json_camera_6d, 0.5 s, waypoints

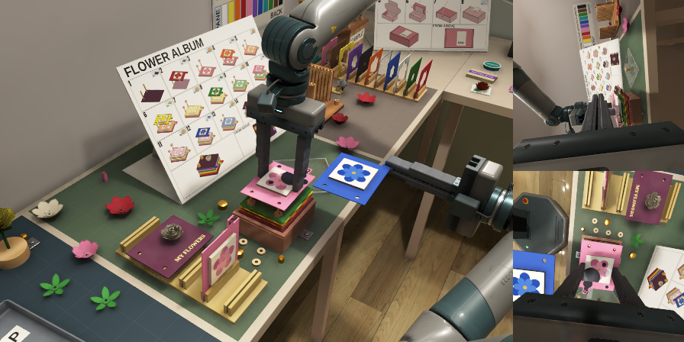R 45 11 868, -3 81 59, -84 -34 43, 64. L 247 -10 837, -79 -38 49, -2 80 59, 1. Base. Camera 631, 2 -80 -59
{"right": {"position": [0.045, 0.011, 0.868], "rotation": [-0.549, 0.482, -0.683, -0.836, -0.345, 0.428], "gripper": 0.064}, "left": {"position": [0.247, -0.010, 0.837], "rotation": [0.618, -0.455, 0.641, -0.024, 0.804, 0.594], "gripper": 0.001}, "base": [0.000, 0.000, 0.000]}

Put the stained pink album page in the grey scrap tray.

{"right": {"position": [0.046, -0.032, 0.837], "rotation": [-0.549, 0.482, -0.683, -0.835, -0.344, 0.429], "gripper": 0.061}, "left": {"position": [0.247, -0.010, 0.837], "rotation": [0.619, -0.456, 0.640, -0.023, 0.803, 0.595], "gripper": 0.003}, "base": [0.000, 0.000, 0.000]}
